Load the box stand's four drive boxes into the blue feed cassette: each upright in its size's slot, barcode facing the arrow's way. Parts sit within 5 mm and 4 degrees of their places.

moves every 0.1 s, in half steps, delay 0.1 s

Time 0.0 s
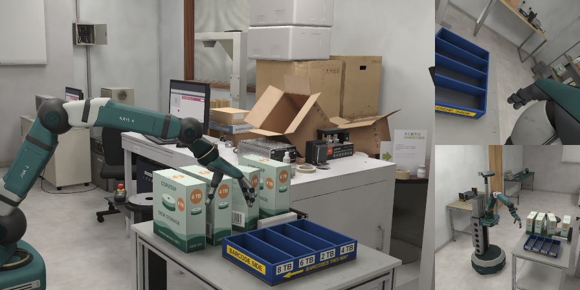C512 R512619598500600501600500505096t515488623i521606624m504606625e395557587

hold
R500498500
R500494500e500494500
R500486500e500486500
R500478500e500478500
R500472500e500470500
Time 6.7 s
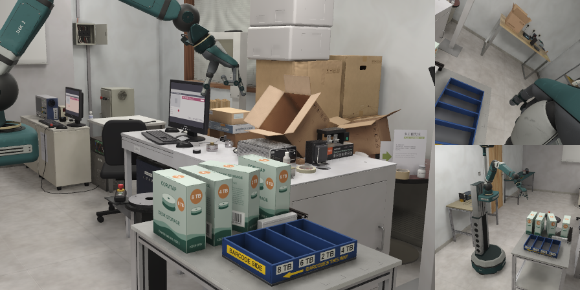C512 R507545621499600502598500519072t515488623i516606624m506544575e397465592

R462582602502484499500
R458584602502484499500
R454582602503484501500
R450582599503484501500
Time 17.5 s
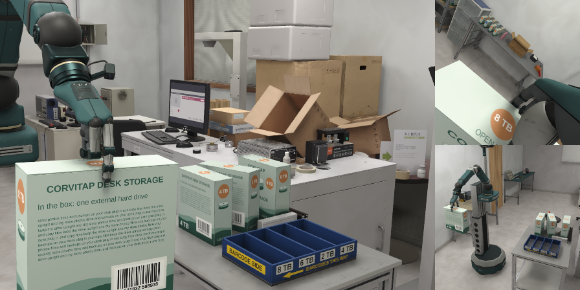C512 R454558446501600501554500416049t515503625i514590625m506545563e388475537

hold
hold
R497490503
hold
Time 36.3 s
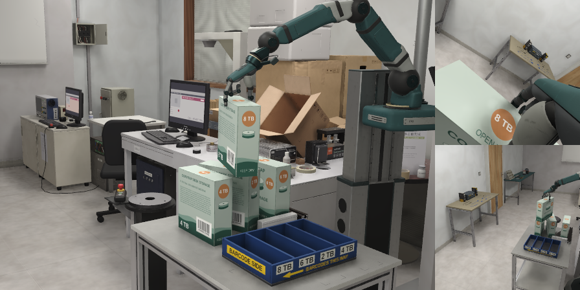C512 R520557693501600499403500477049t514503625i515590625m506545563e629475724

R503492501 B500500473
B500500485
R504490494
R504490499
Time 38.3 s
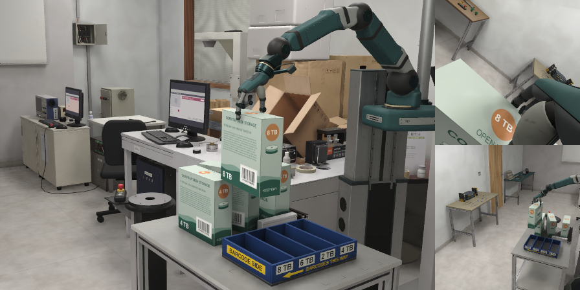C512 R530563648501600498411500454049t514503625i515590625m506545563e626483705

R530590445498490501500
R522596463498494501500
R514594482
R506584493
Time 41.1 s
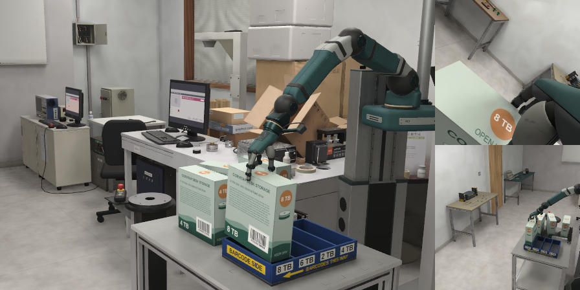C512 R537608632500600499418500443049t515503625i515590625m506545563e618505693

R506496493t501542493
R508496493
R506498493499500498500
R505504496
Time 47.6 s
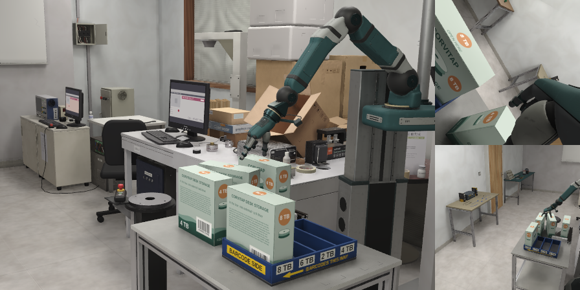C512 R536603688480596522424499435067t515491624i515602625m506543574e620485715

R537502634518498514500t500498499i500502499
R543504633519498516500
R550508629521500515500t500499500i500504499
R557514624520502514500
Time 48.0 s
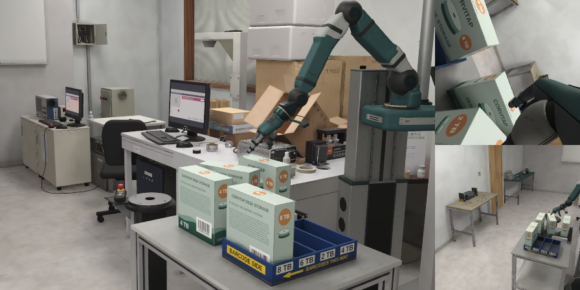C512 R544603713470590533425499434068t515489623i515601625m506543574e623479726

R557520613518504514500t500499500
R547528587515504511500
R531534559509502507500
R514524531506502504500
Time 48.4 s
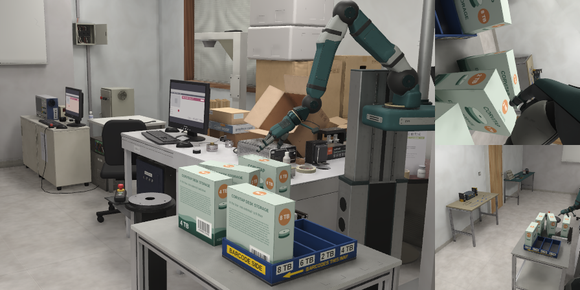C512 R556608737461581545424499435070t515488623i515604624m506543574e622478735

hold
R501500504
hold
hold
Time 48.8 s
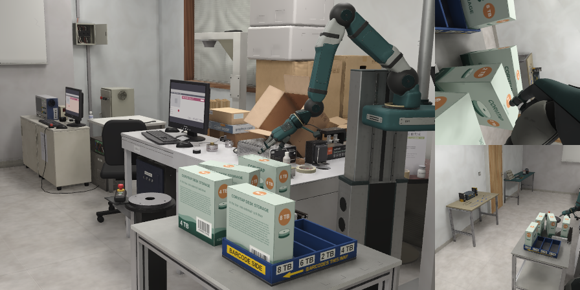C512 R557610739461579546423499436071t515488623i515604624m506543574e620480736

hold
R498500501
R499500503
hold
hold
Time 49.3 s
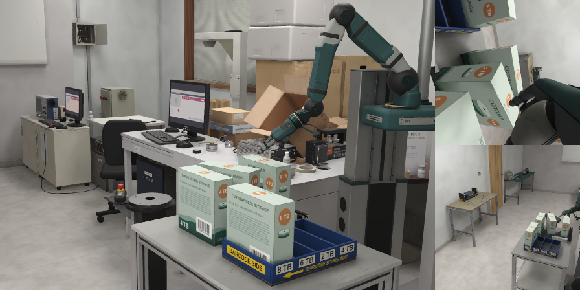C512 R557610740461579547423500436071t515488623i515604624m506543574e620480737

hold
B496500496
B486500486
R499500503 B478500477
B479500478
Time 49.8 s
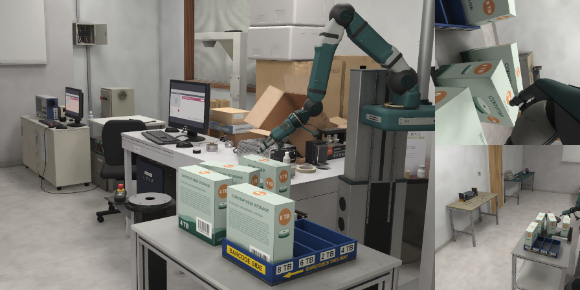C512 R556610743461579547422500437071t515488623i515604624m506543574e619480740

hold
hold
hold
hold
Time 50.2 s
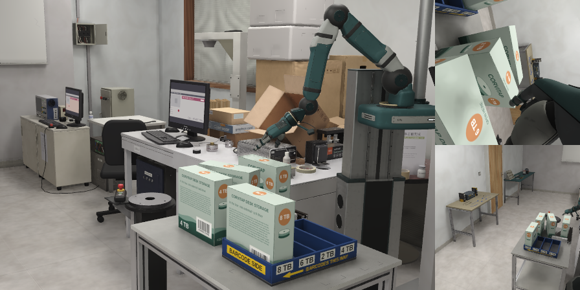C512 R555610754463579549420500440071t515488623i515604624m506543574e618480748

hold
hold
hold
R498516501
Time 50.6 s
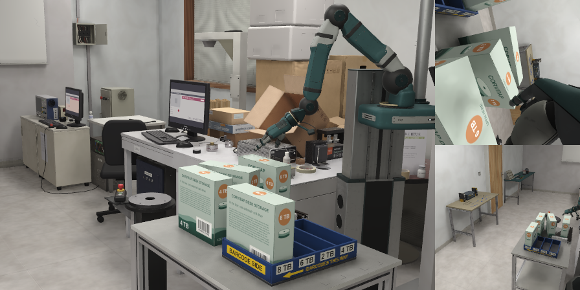C512 R555610754463579549420500440071t515488623i515604624m506543574e618480747

R497532508
R494544511503500501500
R493546509
R493544509500502500500
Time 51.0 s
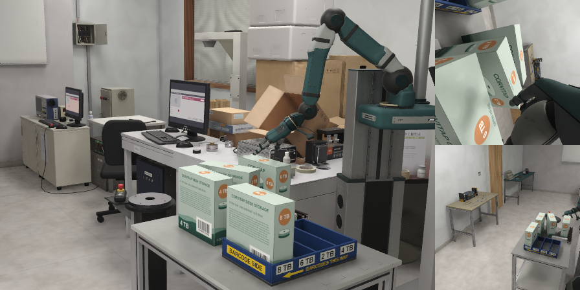C512 R554614755463579549420500440071t515488623i515604624m506543574e613485748

R495540510
R495534508500502500500
R496526506
R497514503
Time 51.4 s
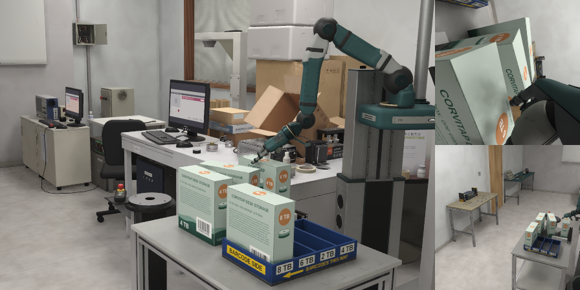C512 R553624757464579550419500441071t515488623i515604624m506543574e608493750

R500506500
hold
hold
hold
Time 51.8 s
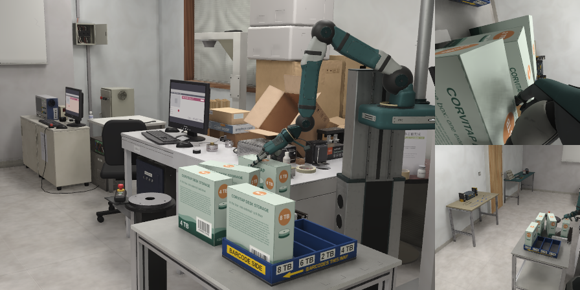C512 R552626758464579550419500441071t515488623i515604624m506543574e606495750

hold
Rt500512501i500487501
hold
Rt500513500i500488500
Rt500511500i500496500
Rt500507501i500493501
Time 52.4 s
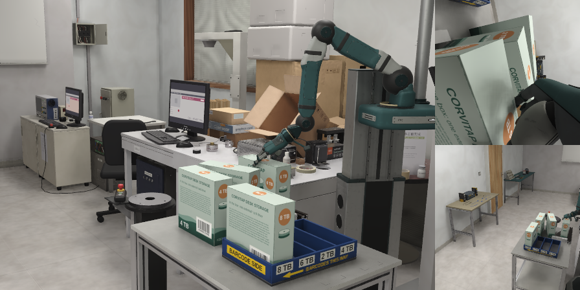C512 R552627758464579550419500441053t515500624i515591625m506543574e606495750

Rt501522501i501477500m500500498
Rt502538497i503461495m500500497
Rt503543495i504459493m500500497
Rt503544494i504459492m500500497
Rm500500497
Rm500500497
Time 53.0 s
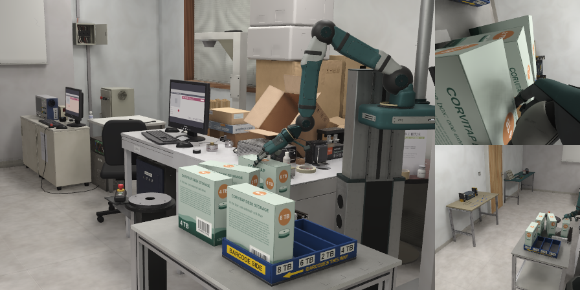C512 R552626758464579550419500441050t515501625i516589626m506543571e606495750

R500500500500500500500m500500497
hold
R500494500m500500497
R500484500
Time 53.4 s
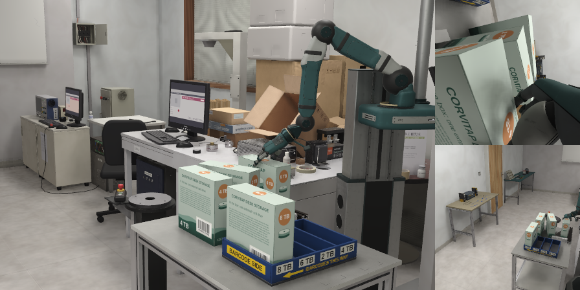C512 R552626758464579550419500442049t516502625i516589626m506543567e606495750

R499470498
R499452498m500501498
R502436499
R503416497
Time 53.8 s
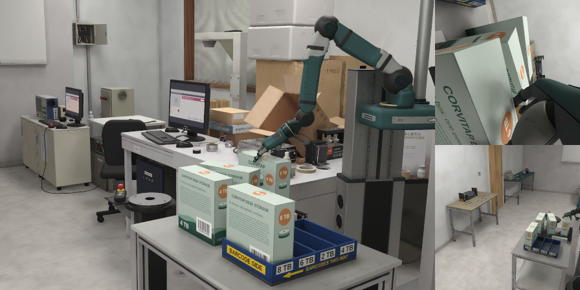C512 R552620758464579550419500442050t518502625i517589626m507544564e609491750

R502406495
R500402496497502499500
R499400496
R498396494497502499500
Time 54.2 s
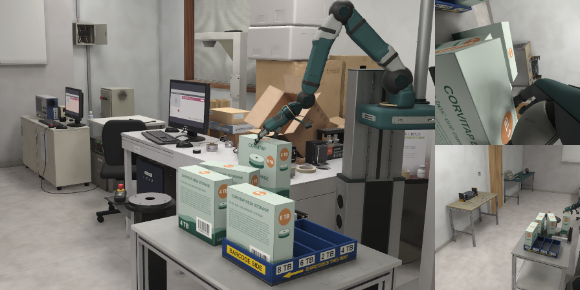C512 R552601757465579549419500442050t518502625i517589626m507544563e622476749

R495390491497502497500
R493386488494502496500
R489388478491504493500
R483394468486506491500
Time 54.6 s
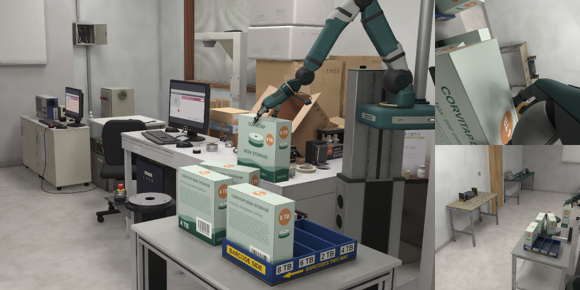C512 R550578755467582547418500443050t518502625i517589626m507544563e640464747

R477406457482510488500
R473422448478512487500
R474442444476514488500
R475460441475516486500
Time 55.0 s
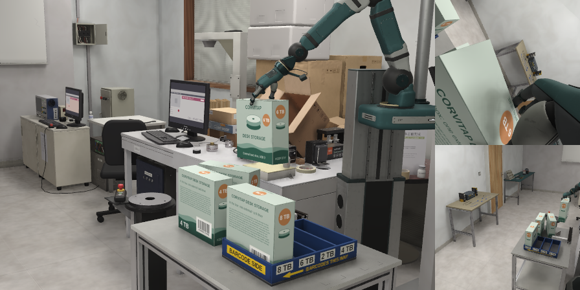C512 R546561745478590537414500449050t517502625i517589626m507544563e651459745

R476474445478516487500
R482486453482514492500
R491492465486510497500
R497494475490508497500
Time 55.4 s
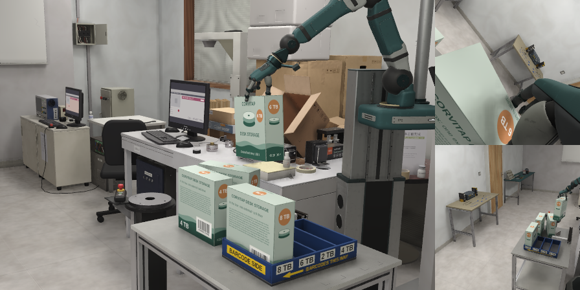C512 R541558736489596526409500458050t516502625i517589626m507544563e648460743

R499492485
hold
hold
R503492497497500499500
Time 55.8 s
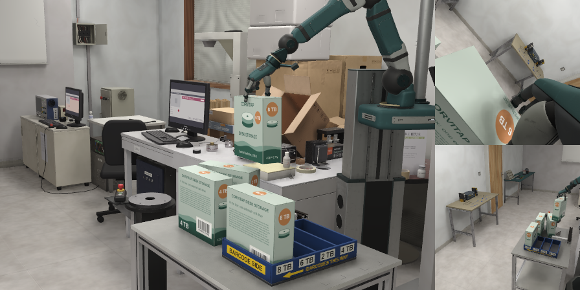C512 R540558733491597522408500461050t516502625i517589626m507544563e647461742

hold
hold
B500500502
B500500509
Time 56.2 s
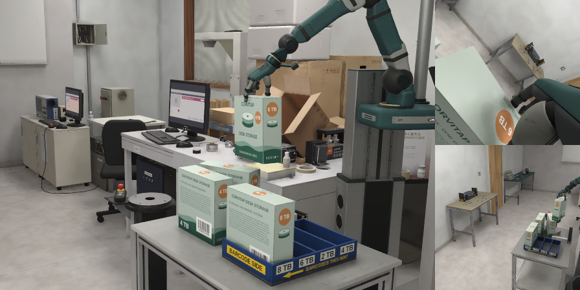C512 R541558732491597522408500462050t516502625i517589626m507544563e647461742

B500500520
R503492497 B500500531
B500500541
R505492496 B500500550
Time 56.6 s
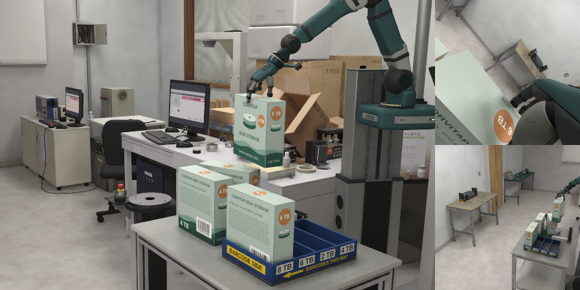C512 R542558725490597521410500457050t515502625i517589626m507544563e648461741

B500500557
R503492497 B500500564
B500500570
B501500574
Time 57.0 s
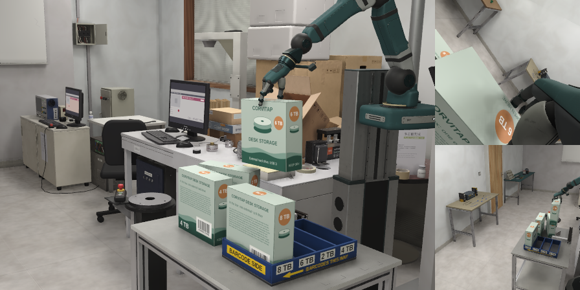C512 R552558699486597519420500440050t515502625i517589626m507544563e651461736

R504494499 B501500577
B500500579
R504492499 B500500580
B501500578
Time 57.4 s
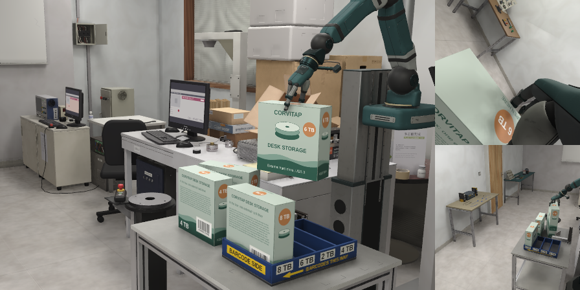C512 R570558672482597515436500423050t515502625i517589626m507544563e658461731

B501500575
B500500572
B500500566
Rt504543494m500501500 B501500559
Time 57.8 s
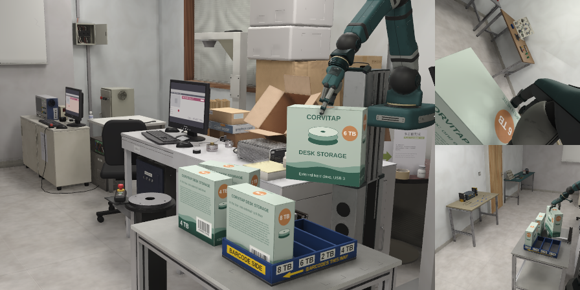C512 R590558652479597511453500412050t516502625i517589626m507544563e665461727

B501500551
B500500543
R503492501 B500500534
R499492503 B501500523
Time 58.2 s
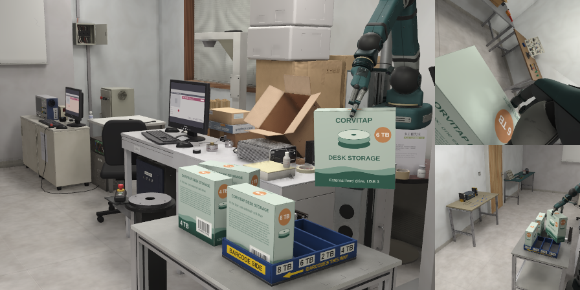C512 R610558638478597507469500405050t518502625i517589626m506545563e670461726

B501500512
R503492501500500500500t501543494
B504500496
R501492502 B510499490
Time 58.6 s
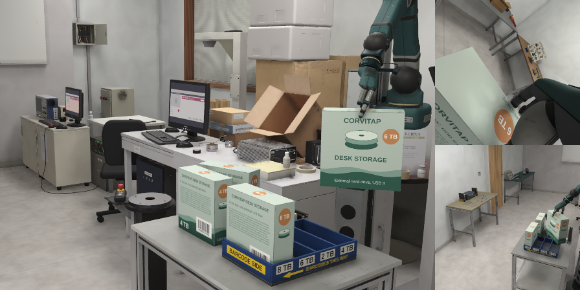C512 R613558637477597507472500404050t518502625i517589626m506545563e672461725

B515499485
B520499482
B525499478
B530499474
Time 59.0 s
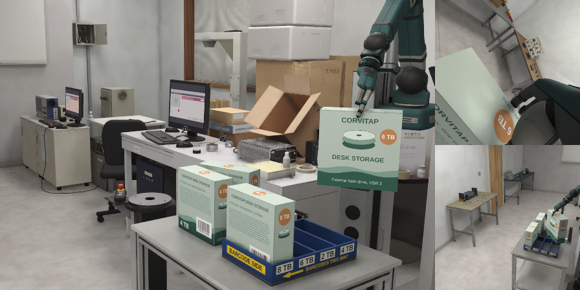C512 R612558637478597508466500406050t518502625i517589626m506545563e675461723

B535499469
R504494500t500543494i502459492 B540499464
B544498458
R502492499 B548498453
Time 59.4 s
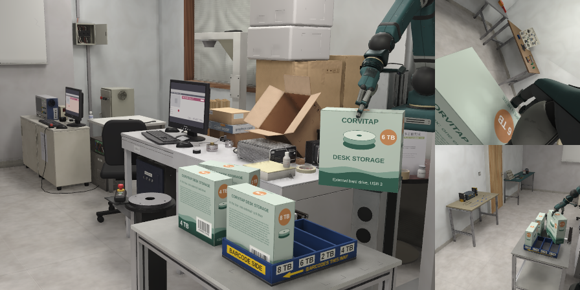C512 R613558636479597510457500410050t517502625i517589626m506545563e684461715

B552498450
B555497447
B558497442
B562497440
